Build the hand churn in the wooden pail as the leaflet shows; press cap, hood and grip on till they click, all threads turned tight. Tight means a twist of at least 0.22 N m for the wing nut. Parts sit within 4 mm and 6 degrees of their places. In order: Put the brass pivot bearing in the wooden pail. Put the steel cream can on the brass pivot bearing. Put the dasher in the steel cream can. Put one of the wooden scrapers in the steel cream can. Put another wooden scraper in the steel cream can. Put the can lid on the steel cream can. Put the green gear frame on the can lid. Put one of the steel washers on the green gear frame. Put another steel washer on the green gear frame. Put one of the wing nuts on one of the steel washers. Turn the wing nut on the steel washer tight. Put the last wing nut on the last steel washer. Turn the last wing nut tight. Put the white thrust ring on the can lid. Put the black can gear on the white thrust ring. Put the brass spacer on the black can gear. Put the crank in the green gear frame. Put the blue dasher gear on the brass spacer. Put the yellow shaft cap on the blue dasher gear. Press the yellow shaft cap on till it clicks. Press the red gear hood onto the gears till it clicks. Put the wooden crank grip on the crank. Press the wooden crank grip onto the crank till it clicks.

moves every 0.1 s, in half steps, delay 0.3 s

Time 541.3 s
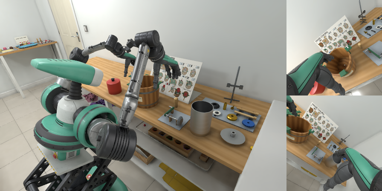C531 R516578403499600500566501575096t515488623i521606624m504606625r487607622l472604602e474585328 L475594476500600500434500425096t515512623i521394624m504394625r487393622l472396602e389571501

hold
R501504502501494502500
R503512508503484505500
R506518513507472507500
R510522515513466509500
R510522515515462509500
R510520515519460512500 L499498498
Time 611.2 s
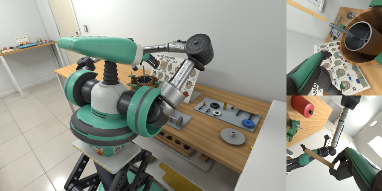C531 R483564504548508587412499548005t515533624i516560626m506545563r490543556l478542550e549547403 L499612537527589536422499562096t515526615i521381616m504380617r487380613l473386595e395587504

hold
hold
hold
hold
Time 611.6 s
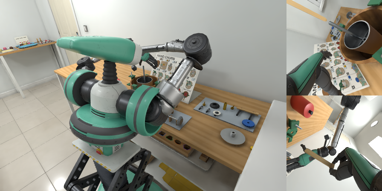C531 R482564505548508587412500548005t515533624i516560626m506545563r490543556l478542550e548547403 L498612538528589536422499562096t515526615i521381616m504380617r487380613l473386595e395588505

hold
R499520498
R497546499
R498580501
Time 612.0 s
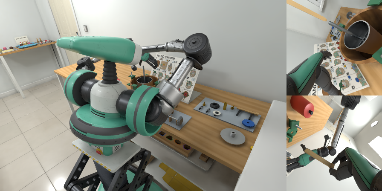C531 R482564506548508587412500548005t515533624i516560626m506545563r490543556l478542550e548547403 L498612539528589535422500562096t515526615i521381616m504380617r487380613l473386595e395588505

R498600501e507544538
R498610501e505548542
R497604499e501546539
R497580499
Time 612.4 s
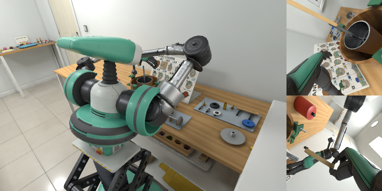C531 R481572506548508587412500548005t515533624i516560626m506545563r490543556l478542550e550551407 L498612538528589536422499562096t515526615i521381616m504380617r487380613l473386595e395588505

R499556498500502500500
R500526500
hold
hold
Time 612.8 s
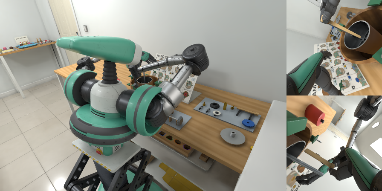C531 R481593506548508587412500548005t516533624i516560626m506545563r490543556l478542550e551560414 L498612539528589535422499562096t515526615i521381616m504380617r487380613l473386595e395588505

R499498498
R499500498
R499510498499498498500
R499520498499496498500
R501524497499496498500
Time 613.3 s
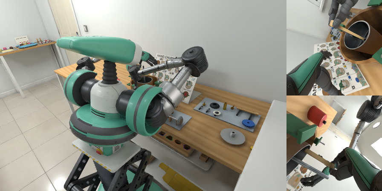C531 R481596506549508587413500549005t516533624i516560626m506545563r490543556l478542550e550562416 L498612538528589536422499562096t515526615i521381616m504380617r487380613l473386595e395588505

R501522497
R500518500
R498516501
R500510500
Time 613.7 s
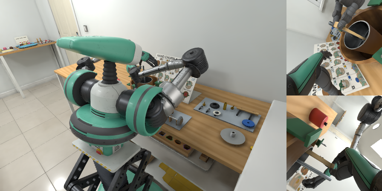C531 R481600505547508588412501547005t516533624i516560626m506545563r490543556l478542550e551564416 L498612539528589535422499562096t515526615i521381616m504380617r487380613l473386595e395588505

hold
hold
Rt501511497
R500502500
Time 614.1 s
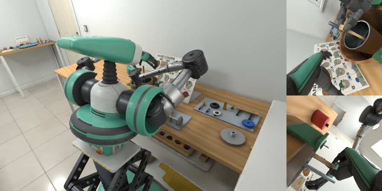C531 R481603505547508588412501547005t516533624i516560626m506545563r490543556l478542550e551566417 L498612539528589535422499562096t515526615i521381616m504380617r487380613l473386595e395588505

R500514500e496502505
R500532500
R500544500
R500550500
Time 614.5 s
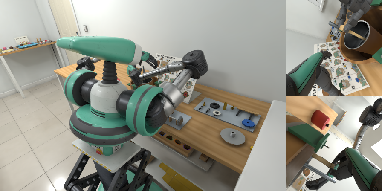C531 R481603505547508588412501547006t515532624i516560626m506545563r490543556l478542550e551566417 L498612539528589535422499562096t515526615i521381616m504380617r487380613l473386595e395588505

R499548498e493524516
R499540498500502500500e495522515
R499522498e496514509
R499514498499500498500e500510504
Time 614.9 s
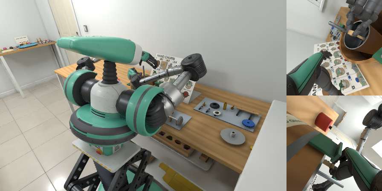C531 R481611505547508588412501547006t515532624i516560626m506545563r490543556l478542550e551571420 L498612539528589535422499562096t515526615i521381616m504380617r487380613l473386595e395588505

Re496496500
R499500498
hold
R500500500t501509498i502491497
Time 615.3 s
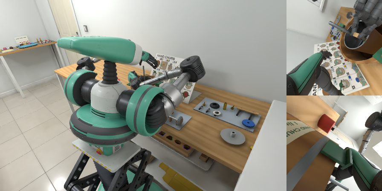C531 R481617505547508588412501547006t515532624i516560626m506545563r490543556l478542550e550574422 L498612539528589536422500562096t515526615i521381616m504380617r487380613l473386595e395588505

Rt500503499i500497499
Rt500499500i500501500
Rt500499500
Rt500498500i500502500
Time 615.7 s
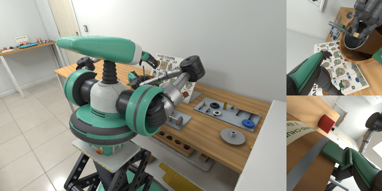C531 R481617505547508588412502547006t516532624i516560626m506545563r490543556l478542550e550573422 L498612539528589535422499562096t515526615i521381616m504380617r487380613l473386595e395587505

Rt500498500i499502500
Rt500496500i499505500m500500502r500499501l500499501
Rt500497500m500501504r500499502l501497503
Rm500500505r500498506l500499504
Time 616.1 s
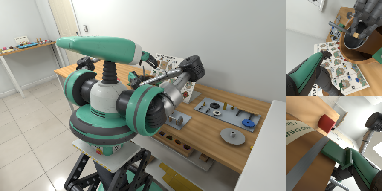C531 R481617505547508588412502547009t515530624i516563626m506545563r490543556l478542550e550573422 L498612538528589535422499562096t515526615i521381616m504380617r487380613l473386595e395587505

Rm500499506r500499504l501499506
R498498497m500499504r500499506l501499505
R490498480r500499505l500500503
R480496461t500498500i500501500m500500502r500498503l500500502
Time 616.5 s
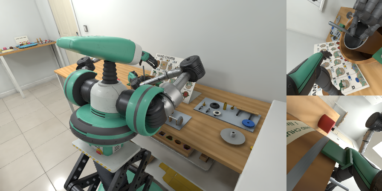C531 R481617505547508588412502547015t515527624i515567626m507545567r490541560l478540554e550573422 L498612539528589535422499562096t515526615i521381616m504380617r487380613l473386595e395587505

R472492440498502501500r500500502l500500502e490496506
R474486433497506502500m500500502r500500501e492488505
R504476443493510504500m500500502e506482487
R543468463490514506500e529476460
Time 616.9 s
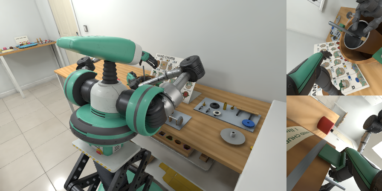C531 R478616500547508588412502547016t515526624i515568626m507544571r490540565l478540558e550573422 L498612539528589535422499562096t515526615i521381616m504380617r487380613l473386595e395587505

R583462485486520509500m500500502e550474433 Le500500500
R609462500486524511500e558476416
R621464509482526513500e554482409
R624466509482528516500e545484410
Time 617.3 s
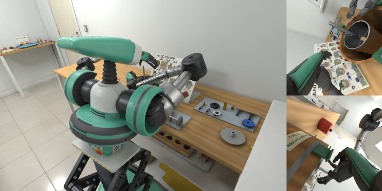C531 R480612491552513584415501552017t515525624i515569626m507544573r490540566l478539560e552570419 L498612539528589535422500562096t515526615i521381616m504380617r487380613l473386595e395588505

R623470508481532519500
R624472505481534522500
R624476502479536523500
R628480500480536524500e516498443
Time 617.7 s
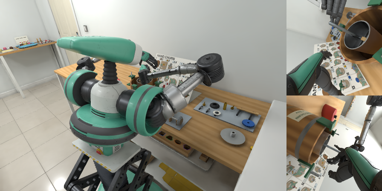C531 R507605491566530569427501568017t515525624i515569626m507544574r490540566l478539560e563566401 L498612539528589535422500562096t515526615i521381616m504380617r487380613l473386595e395588505

R627484495484538527500e513500449
R628486493485538528500e512506455
R627488488486540530500e508506464
R628492485487540532500
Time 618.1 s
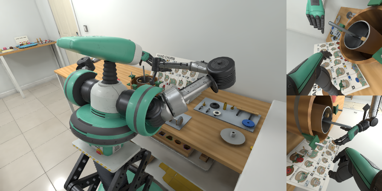C531 R533601491574549546446502584017t515525624i515569626m507544574r490540566l478539560e568566388 L498612539528589535422500562096t515526615i521381616m504380617r487380613l473386595e395588505

R628494481490540532500
R629498475493542533500
R628500471495542534500e506510475
R626504468498540534500
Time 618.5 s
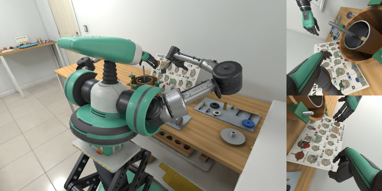C531 R559600488570569520471501596017t515525624i515569626m507544574r490540566l478539560e570567379 L498612539528589535422500562096t515526615i521381616m504380617r487380613l473386595e395588505

R626508463500540533500
R625514459501540532500
R623516455504540533500
R620518450508538531500e505514485
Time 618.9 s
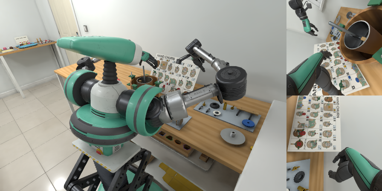C531 R584602481554584500499501600017t515525624i515569626m507544574r490540566l478539560e571570374 L498612539528589535422500562096t515526615i521381616m504380617r487380613l473386595e395588505

R618524444509538530500e503514479
R616528441511536529500e504516483
R613534438512534526500
R609538436512532523500
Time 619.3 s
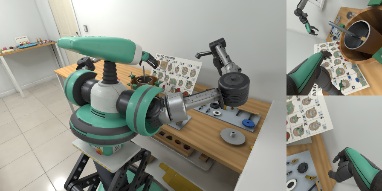C531 R608606471531594490527501596017t515525624i515569626m507544574r490540566l478539560e573575371 L498612539528589536422499562096t515526615i521381616m504380617r487380613l473386595e395588505

R605542434514532522500
R600548430513530520500
R594558429513526518500
R588566430512524516500e503522501
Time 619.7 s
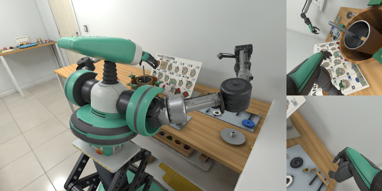C531 R631613459511599493549501587017t515525624i515569626m507544574r490540566l478539560e574579368 L498612539528589535422499562096t515526615i521381616m504380617r487380613l473386595e395588505

R577580435510520512500
R562590444508516509500
R538600462
R517598482503504501500
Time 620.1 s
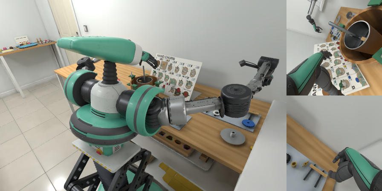C531 R649626445497600501564501577017t515525624i515569626m507544574r490540566l478539560e574584368 L498612538528589536422499562096t515526615i521381616m504380617r487380613l473386595e395588505

R504580495
R501556497
R498528501
hold
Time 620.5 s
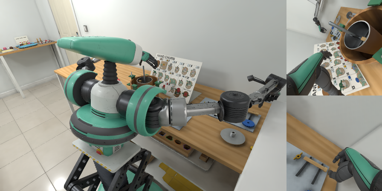C531 R656645439494600505568501573017t515525624i515569626m507544574r490540566l478539560e575591369 L498612539528589536422499562096t515526615i521381616m504380617r487380613l473386595e395588505

hold
hold
R500514500
R502528499
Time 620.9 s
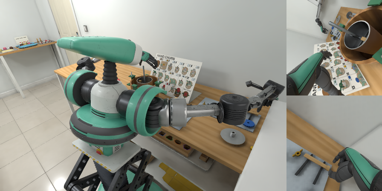C531 R656651439494600505568501573017t515525624i515569626m507544574r490540566l478539560e575594369 L498612539528589536422499562096t515526615i521381616m504380617r487380613l473386595e395588505

R500540500499498498500
R499540498
R499532498
R500520500
R500510500
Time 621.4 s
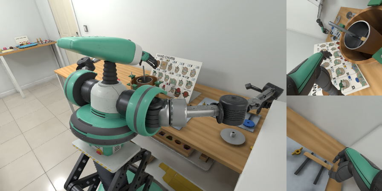C531 R656656439494600505568501573017t515525624i515569626m507544574r490540566l478539560e575596370 L498612539528589535422499562096t515526615i521381616m504380617r487380613l473386595e395588505

hold
hold
Rt500503500i500495500
Rt500505500i501493500
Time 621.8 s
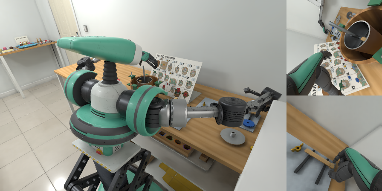C531 R656661439495600504568500574017t515525624i515569626m507544574r490540566l478539560e575598371 L498612538528589535422499562096t515526615i521381616m504380617r487380613l473386595e395588505

Rt500505500i501493500
Rt500505500i501493500
Rt500504500i501493500
Rt500501500i500497499
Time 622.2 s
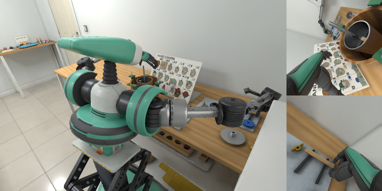C531 R656661439495600504568500574011t515528624i515564626m507544574r490540566l478539560e575598371 L498612539528589535422499562096t515526615i521381616m504380617r487380613l473386595e395588505

Rt500505498i500494497m500500499l501500499
Rt501510497i501490496m500500497r500500497l501500497
Rt501513496i502489496
Rm500500497r500500497l501500497
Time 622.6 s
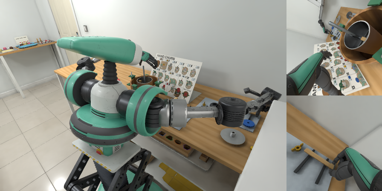C531 R656661439495600504568500574007t515530625i516560627m507544574r490540566l478539560e575598371 L498612539528589535422499562096t515526615i521381616m504380617r487380613l473386595e395588505

Rm500500497r500500497l500500498
Rt501511497m500500497l500500498
Rm500500497r500500497l500500498
R500496500
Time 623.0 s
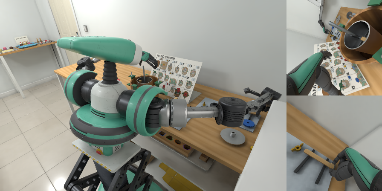C531 R656661439495600504568500574006t515531624i516559625m507544571r490540563l479539557e575598371 L498612539528589535422499562096t515526615i521381616m504380617r487380613l473386595e395588505

R500478500m500500497r500501497l500501498e502484499
R498454501
R495422503m500500497l500501498
R489402509m500500497r499501498
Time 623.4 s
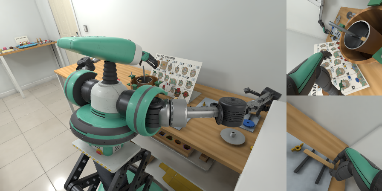C531 R656660439495600504568500574006t515531624i516559625m507544568r490540559l479540554e575598371 L498612539528589535422499562096t515526615i521381616m504380617r487380613l473386595e395588505

R476390522496496498500
R458394538494490494500
R440404555491482489500m500501499r500502499l500501499
R426418563488478484500e498464497
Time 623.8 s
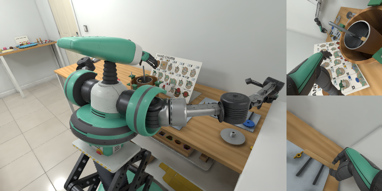C531 R654644440495600504568500574006t515531624i516559625m507544564r490541557l478541552e575592368 L498612538528589536422499562096t515526615i521381616m504380617r487380613l473386595e395588505

R413432569485472481500e497462502
R406444569484470479500
R400450570485466476500
R393462567486464474500
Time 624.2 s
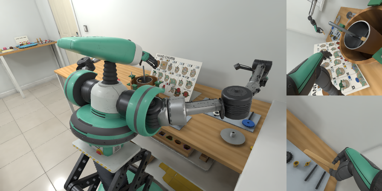C531 R642626451504600497558500582007t515531624i516559625m507545563r490543556l478542551e574585366 L498612538528589535422499562096t515526615i521381616m504380617r487380613l473386595e395588505

R391466567488462470500
R389468563490460469500e496480509 Le501500502
R387472557491460468500e496476512
R385472554492458465500
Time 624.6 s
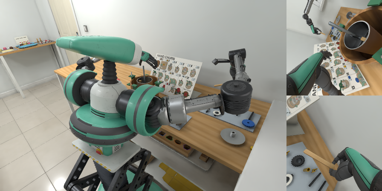C531 R625617463521597491539501592007t515531624i516559625m507545563r490543556l478542551e574580367 L498612538528589535422499562096t515526615i521381616m504380617r487380613l473386595e395587505

R383472550496456464500
R382476546498456463500
R383476543503456463500e495484515
R384478540505456464500e495484515
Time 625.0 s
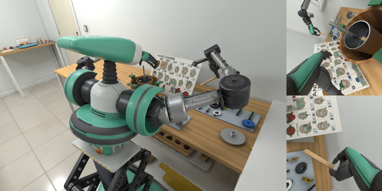C531 R600610476549587495508501600007t515531624i516559625m507545563r490543556l478542551e573576370 L498612539528589536422499562096t515526615i521381616m504380617r487380613l473386595e394587505

R381478537508456464500e495484515
R381476533510456463500
R379476526513456464500
R380478524515456467500
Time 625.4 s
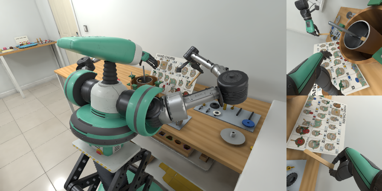C531 R577605486568571516477501597007t515531624i516559625m507545563r490543556l478542551e572573373 L498612539528589535422499562096t515526615i521381616m504380617r487380613l473386595e395587505

R382476523519458469500
R382476520520460471500e494492528
R382476515522462474500e494490528
R380474512521462477500e493490530
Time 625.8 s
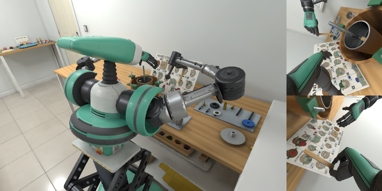C531 R553599492574551544449501586007t515531624i516559625m507545563r490543556l478542551e571571376 L498612539528589535422499562096t515526615i521381616m504380617r487380613l473386595e395587505

R379476508520464480500e491496539
R381476506520466480500e487494546
R383480503521470484500
R387486498519474488500
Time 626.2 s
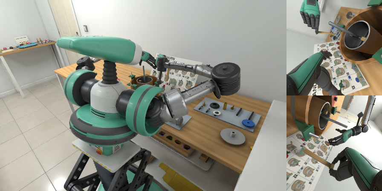C531 R528594496566530569428501569007t515531624i516559625m507545563r490543556l478542551e570570382 L498612538528589536422499562096t515526615i521381616m504380617r487380613l473386595e395587505

R407504495514480491500
R433522495510486494500t502512497
R465536496507492496500
R486536497503496498500e497522518
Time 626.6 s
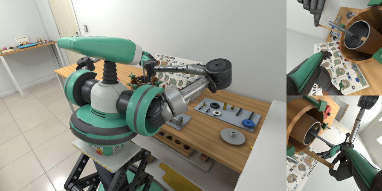C531 R504590497553513584415500553007t515531624i516559625m507545563r490543556l478542551e567569393 L498612539528589536422499562096t515526615i521381616m504380617r487380613l473386595e395587505

R497524499e500512507
Re499504503
hold
hold
